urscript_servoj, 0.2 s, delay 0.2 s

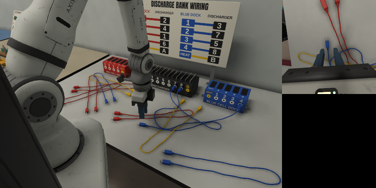R joints 53 35 136 1 9 -113, 272 -284 828, 0 0 -100, 86 -51 0, 26. Torso joints 533. Base. Camera -309 -173 1316, 82 -15 -56, -21 -98 -4
servoj([0.9315, 0.6067, 2.3769, 0.0177, 0.1576, -1.9802])
rq_move(195)
set_torso([0.533])
set_base([0.000, 0.000, 0.0000])

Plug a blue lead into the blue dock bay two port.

servoj([0.9331, 0.6179, 2.3870, 0.0170, 0.1392, -1.9865])
